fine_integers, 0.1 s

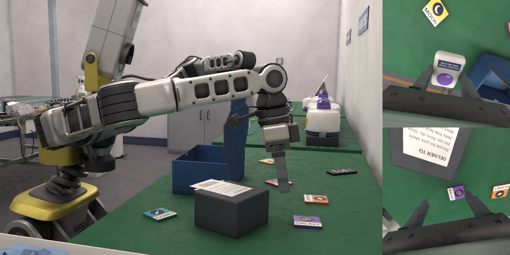R 589 -228 102, 18 3 -98, -12 99 1, 82. L 391 278 144, -10 -2 -100, 12 -99 1, 57. Base. Camera 656 -1071 332, -30 94 -15, 95 30 0
58928,-22820,10172,-1751,29575,266,8200,39101,27785,14350,31191,1909,-1551,5725,0,0,0

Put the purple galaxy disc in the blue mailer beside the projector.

62639,-20388,6965,-1869,29293,245,8200,35230,25319,14153,31223,1497,-1123,5222,0,1,1
